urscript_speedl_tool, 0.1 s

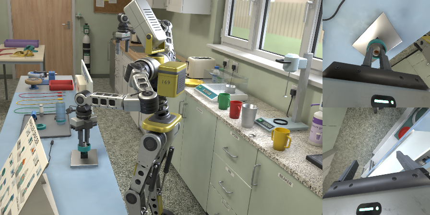R -229 345 2182, 0 100 0, -37 0 -93, 110. L -313 645 1411, 0 100 0, 67 0 74, 20. Base. Camera 1595, 2 31 95, 100 -6 0

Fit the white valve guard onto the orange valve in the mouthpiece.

speedl(in_tool([0.000, 0.000, 0.000, 0.00, 0.00, 0.00]), a=5) # right
rq_move(0) # right
speedl(in_tool([0.000, 0.000, 0.000, 0.00, 0.00, 0.00]), a=5) # left
rq_move(186) # left
set_base([0.000, 0.000, 0.00])
